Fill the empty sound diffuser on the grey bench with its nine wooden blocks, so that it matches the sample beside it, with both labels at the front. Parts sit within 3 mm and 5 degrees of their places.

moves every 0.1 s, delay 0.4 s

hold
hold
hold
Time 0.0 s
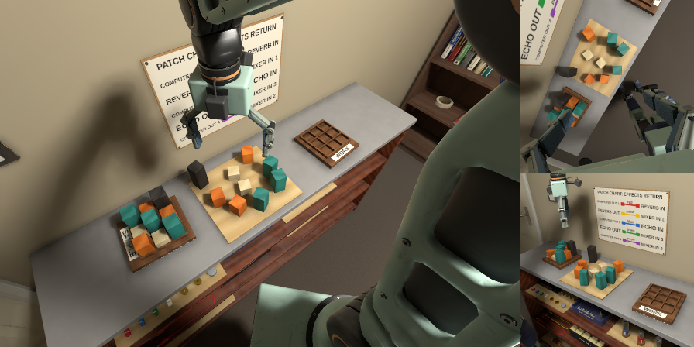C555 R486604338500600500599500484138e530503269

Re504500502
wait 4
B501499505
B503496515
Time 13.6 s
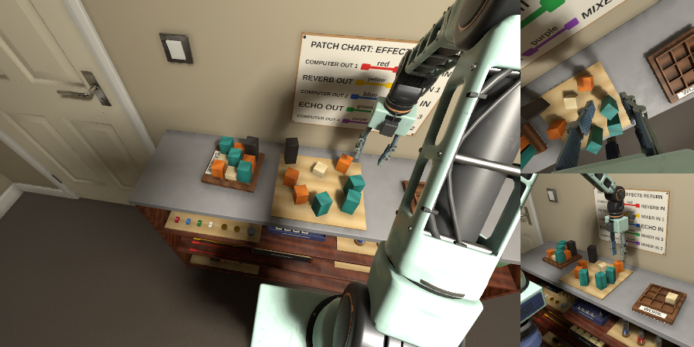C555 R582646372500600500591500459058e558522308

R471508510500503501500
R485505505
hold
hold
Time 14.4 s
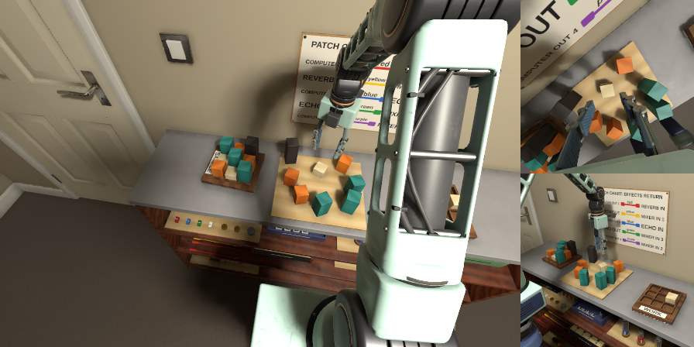C555 R554649381500600499586500448058e544525314

R500531501500505500500
R500540500
R500539500
R500534500
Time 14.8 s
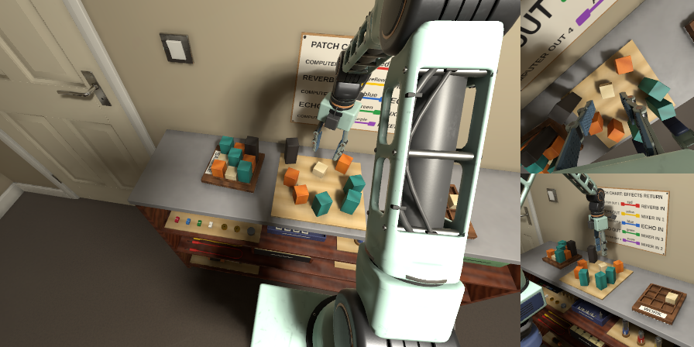C554 R554652381500600500583500445058e544526315

R500523500501500500500
R500513499
R500505499
hold
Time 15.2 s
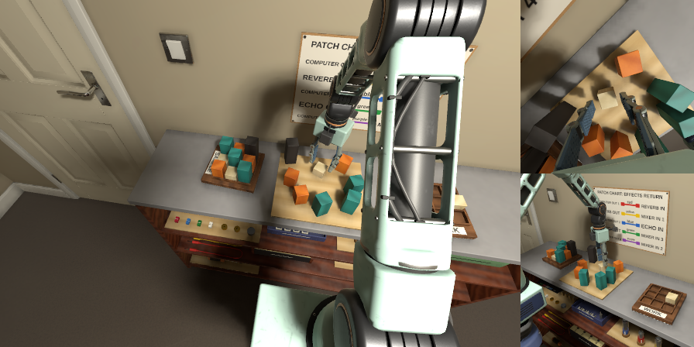C555 R554668381500600499582500442058e544534322

hold
R500500500500500500460
R500500500500500500460
R500500500500500500460
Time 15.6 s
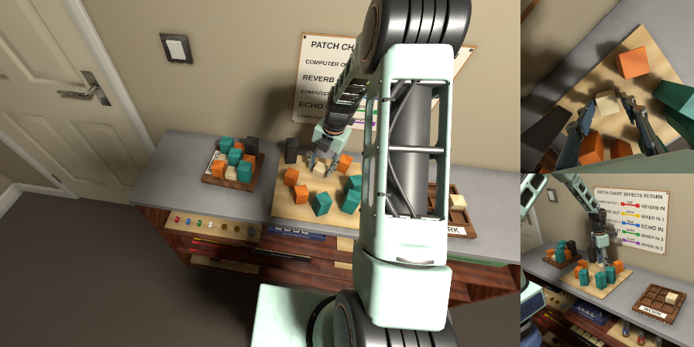C555 R554674381500600500582500442058e544537325

R500500500500500500460
R500500500500500500490
R500500500500500500490
R500500500500500500490
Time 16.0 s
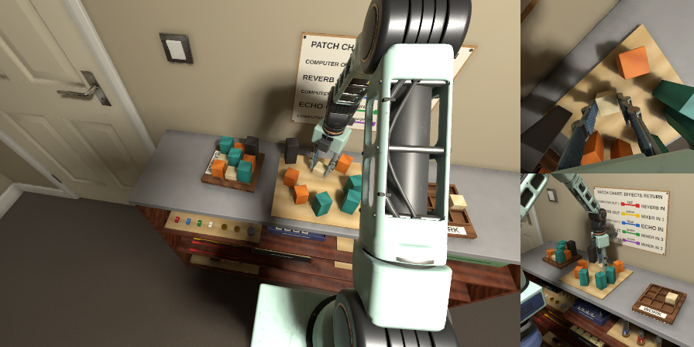C555 R554674381500600500582500442040e544537325

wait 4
R500489500
R501476500
R505462497
R512456494
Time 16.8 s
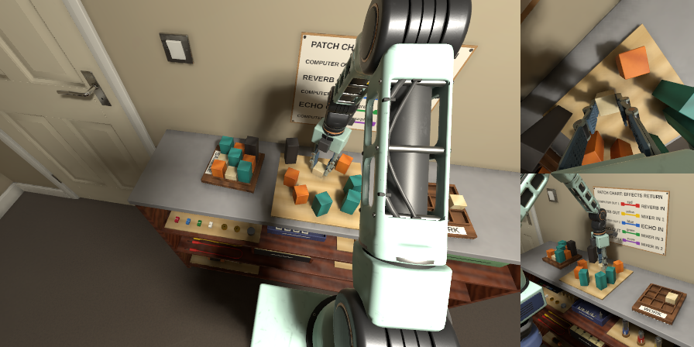C555 R554674381500600500582500442039e544537325

R525461488500497500500
R536472482499494500500
R543483478499492500500
R546491477499492500500
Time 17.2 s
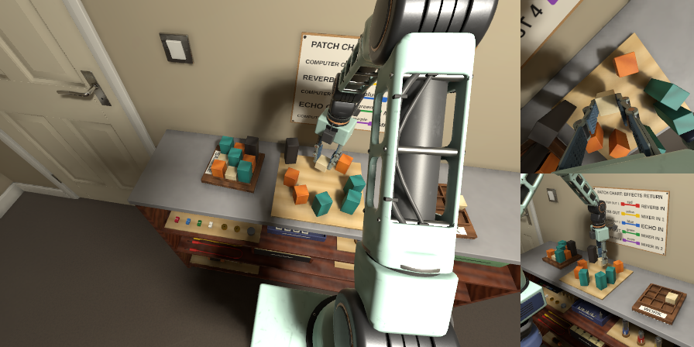C555 R555661380500600501582500442039e544531320

R547498476499492500500
R547501476500492500500
R547502476500492500500
R547502476500492500500
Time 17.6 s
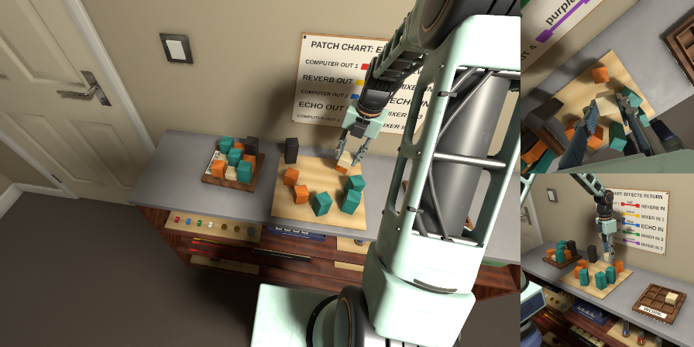C555 R572650372500600500587500450039e551523310

R546502477500492500500
R547502476500492499500
R548502476500492499500
R547503476500491500500
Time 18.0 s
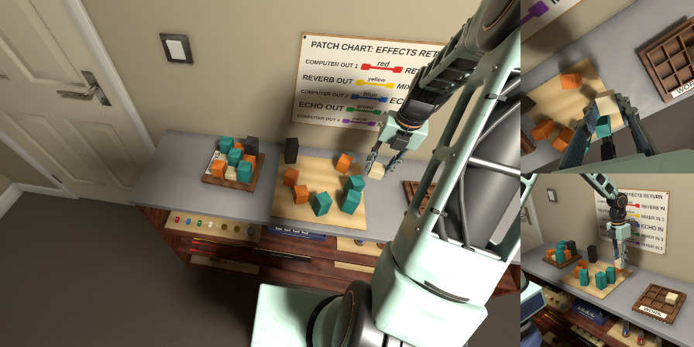C554 R593651362499600500592501462039e562521305

R546504476499492500500
R546504476500492499500
R547506476500492499500
R544508477500492499500
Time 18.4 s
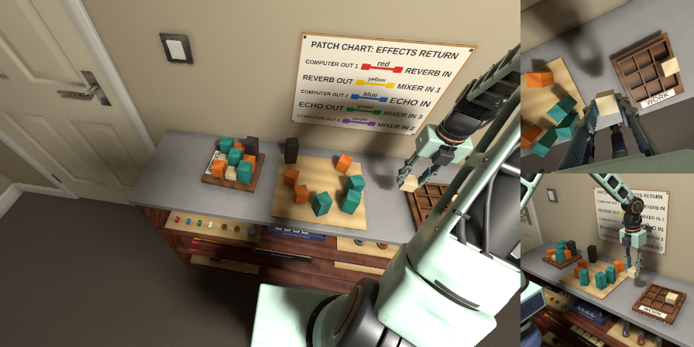C555 R611651353500600501596500472039e574522301

R535512482500494500500
R524513488
R511508495
R503503498
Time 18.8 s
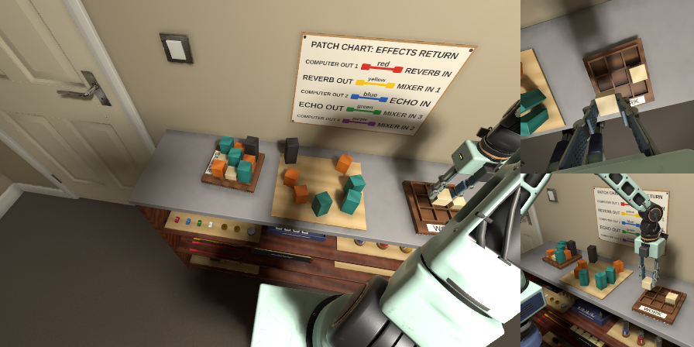C554 R634654341500600500599500486039e585526296

R500500500500500499500
hold
R500501500
R499511500500499500500
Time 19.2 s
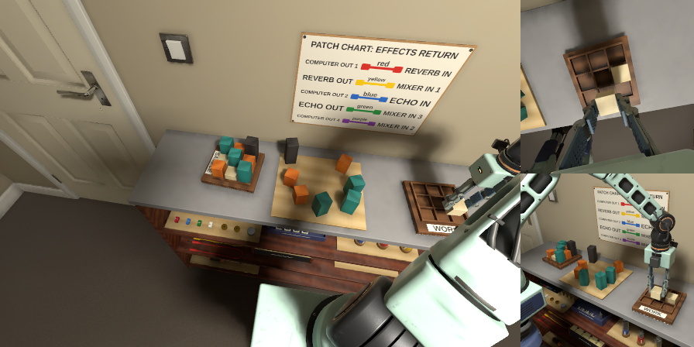C555 R643658337499600500599501490039e593531295

R499521500
R500522500
R500517500
R499513499
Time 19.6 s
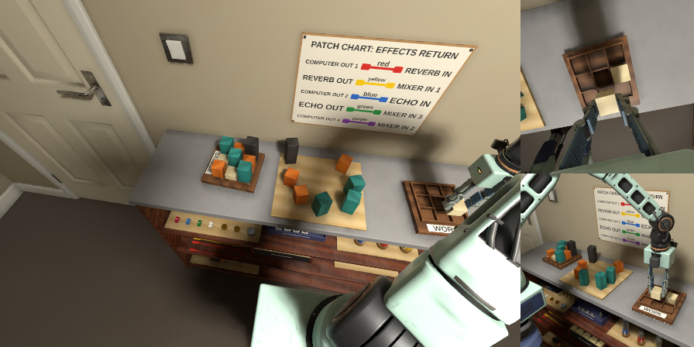C555 R643659337500600500600500490039e593531295

R500511500
R500507500
hold
hold
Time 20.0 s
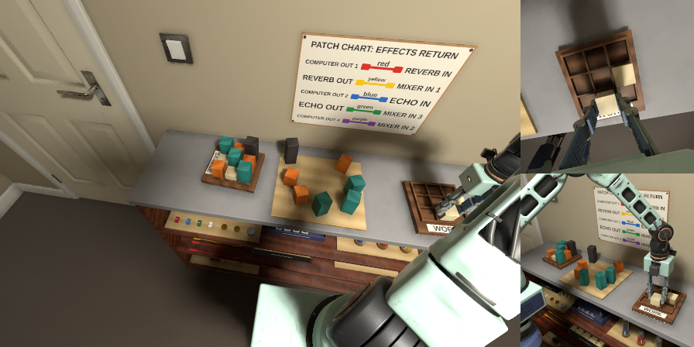C555 R643668337500600500600500491039e596535297

R500500500500500500519
hold
hold
hold
hold
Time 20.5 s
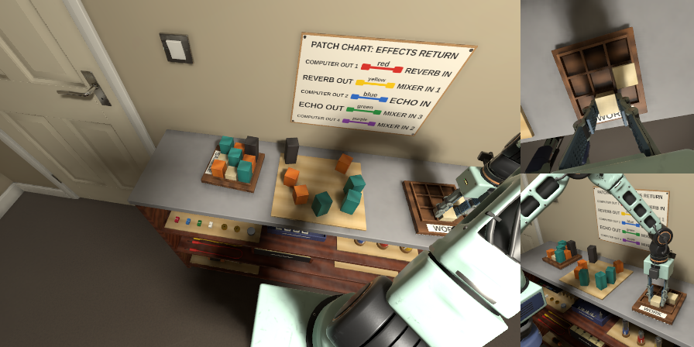C555 R643670337500600500600500491039e597537298

hold
R500486500
R499472501
R491460506
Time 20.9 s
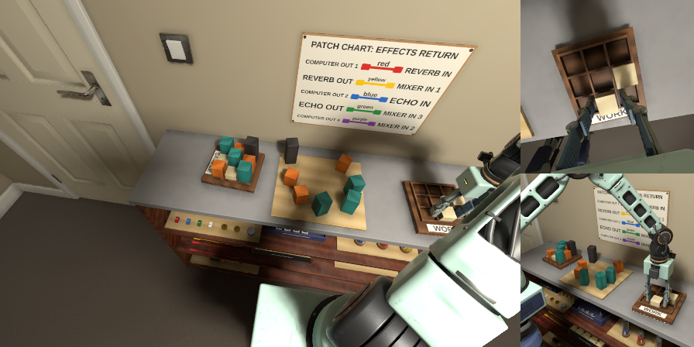C555 R643670337500600500600500491058e596537298

R482457513500501500500
R472466522500505500500
R463478529499508500500
R458490532499509501500
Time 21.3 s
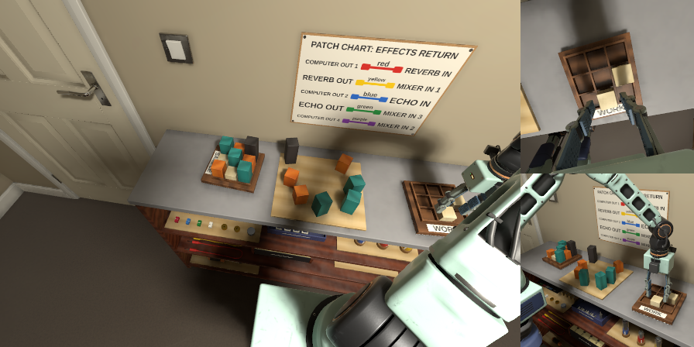C554 R642662337500600500600500491058e594534296

R455496534500510501500
R456501532500510500500
R456503533500510500500
R456504533500510500500
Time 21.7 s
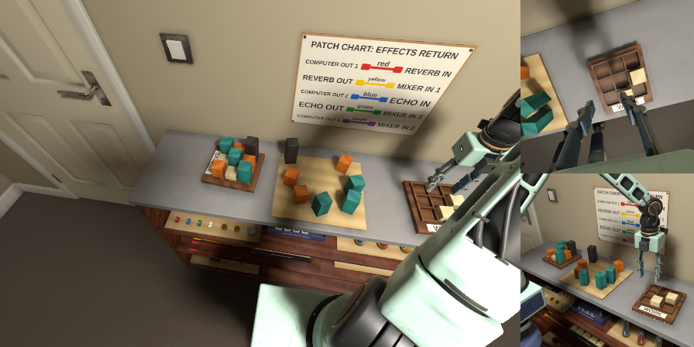C554 R631649345501600500599499484058e583525297

R456504533500510500500
R455504534500510501500
R455505534501510501500
R457506532501509500500
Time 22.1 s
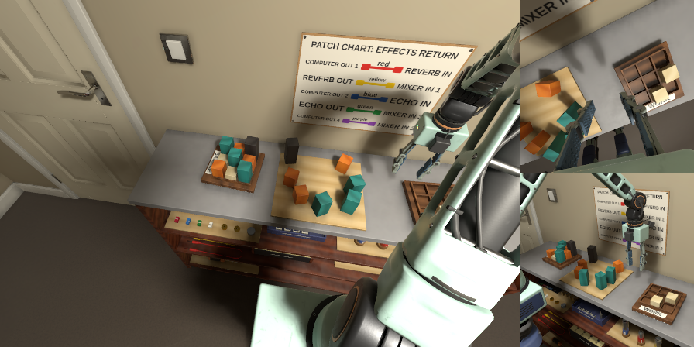C555 R609649362500600500595499467058e572524304

R457507531500509500500
R465509526500507500500
R475510519501505500500
R488506509
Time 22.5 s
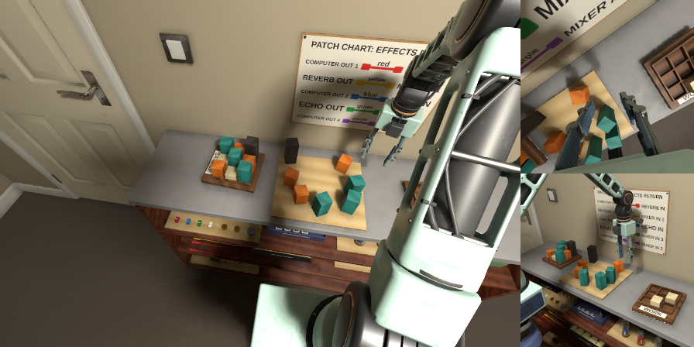C555 R589651376500600500588500453058e563527312

R496502503
R500500500
hold
R500501500
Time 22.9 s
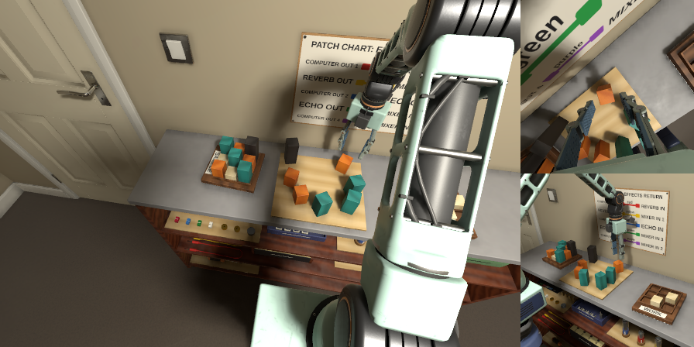C555 R575655386500600500583499445058e554532319

R500509500
R501518499500499500500
R501524499
R500526500
R500521500
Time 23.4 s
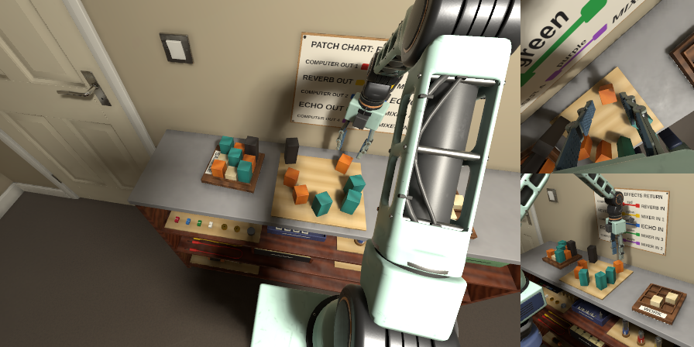C555 R575655386500600500583500445058e554532320

R500513500
hold
R500501500
R500500500500500500460
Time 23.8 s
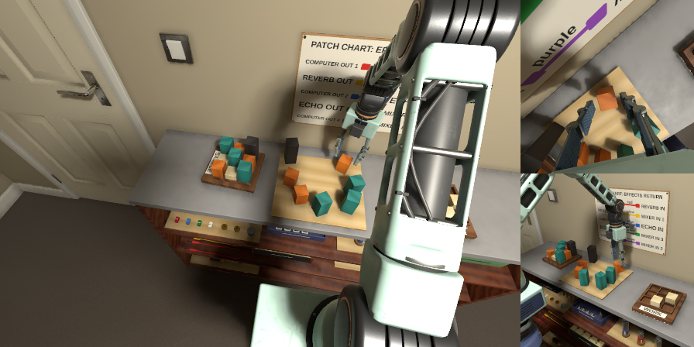C555 R575665386500600500584500446058e555537323

R500500500500500500460
R500500500500500500460
R500500500500500500460
R501500500500500500490
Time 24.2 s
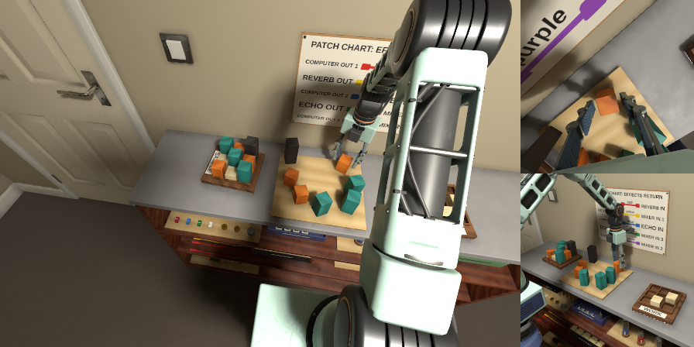C555 R575668386500600500584500446058e555539325

R501500500500500500490
R500500500500500500490
hold
hold
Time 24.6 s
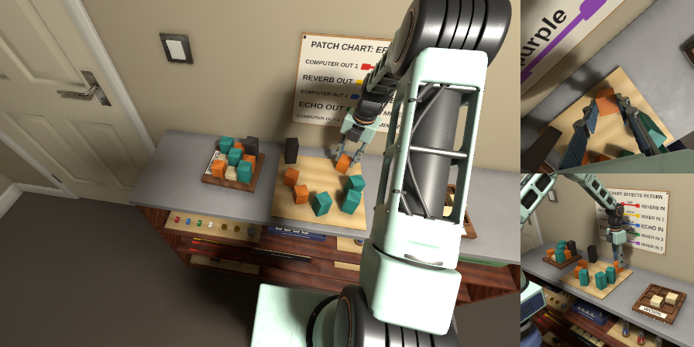C555 R575668386500600500584500446039e556539325

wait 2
R504490498
R510481496500499500500
R524476491500496500500
R537476486500493501500
R545480483500491501500
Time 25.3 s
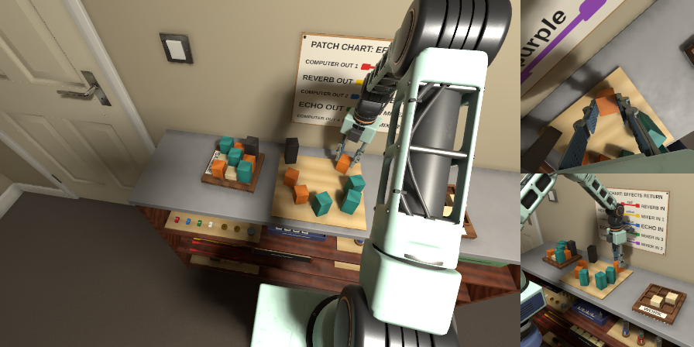C555 R575668386500600500584500446039e556539325

R546486482499490500500
R547489482499490500500
R549492481500490500500
R548493481500490500500
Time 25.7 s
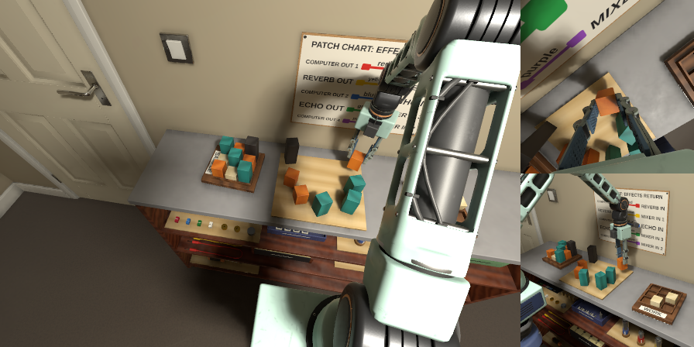C555 R586658382500600501587500451039e561533319

R548493481500490499500
R548493481500490499500
R549494481500490500500
R549496481500490500500
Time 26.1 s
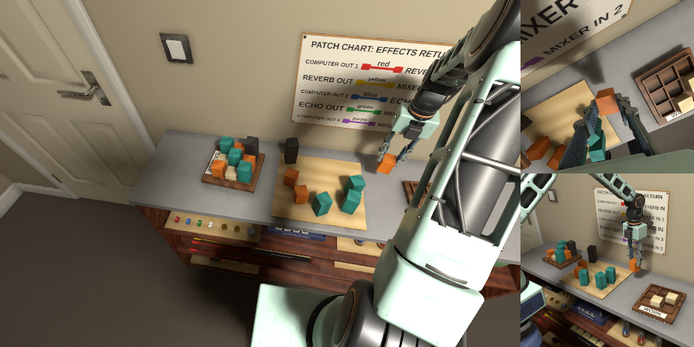C555 R604654375499600500593501463039e572532313

R546499482500491499500
R537505485500493499500
R526509490
R513507495500499500500
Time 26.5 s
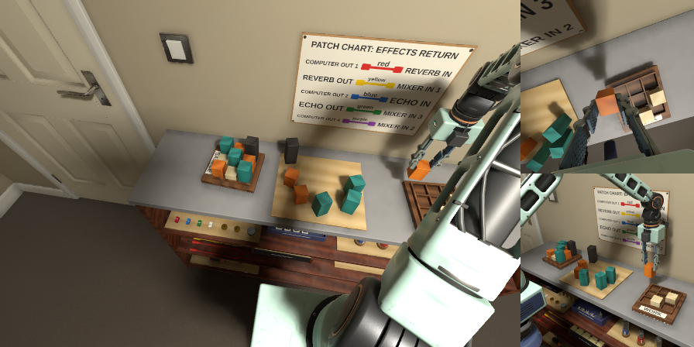C555 R628650366500600500598500480039e583534308

hold
R499499500500500499500
hold
hold
